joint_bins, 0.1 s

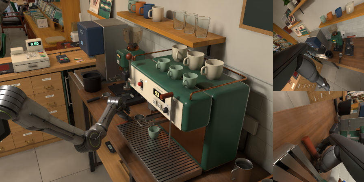R joints 29 28 73 24 -60 -62, 782 -499 29, 33 -58 -75, 69 69 -23, 37, tips 18 28 148, 28 83 149, 7 83 149, -12 48 79, -26 46 71. L joints 120 8 38 13 -117 26, 711 -29 775, 0 0 -100, -100 0 0, 114, tips 18 13 147, 25 -124 148, 5 -124 149, -15 -125 145, -33 -123 122. Torso joints 877. Camera -574 -1006 978, 84 29 -45, 32 -95 -1

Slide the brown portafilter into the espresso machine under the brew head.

128 128 128 128 128 128 60 128 130 128 128 126 128 128 126 128 128 128 128 128 128 128 128 128 128 128 128 128 255 128 128 128 128 128 128 128 128 128 128 128 128 128 128 128 128
